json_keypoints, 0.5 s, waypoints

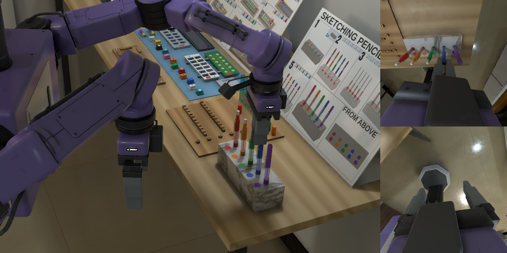R 341 -202 246, 0 0 -100, 0 -100 0, 94. L 580 75 159, -2 0 -100, 18 -98 0, 10. Base. Camera 442 -1065 953, -1 83 -56, 100 2 2
{"right": {"points": [340.7, -202.2, 365.5, 340.7, -145.0, 245.6, 340.9, -259.0, 245.4]}, "left": {"points": [582.3, 75.2, 278.6, 583.1, 60.3, 158.6, 577.6, 89.6, 158.6]}, "base": [0.0, 0.0, 0.000]}

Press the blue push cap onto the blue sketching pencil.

{"right": {"points": [340.5, -202.2, 365.9, 340.5, -145.1, 245.9, 340.7, -259.1, 245.8]}, "left": {"points": [581.5, 75.6, 283.3, 581.1, 65.4, 163.3, 577.4, 85.0, 163.3]}, "base": [-0.1, 0.0, 0.000]}
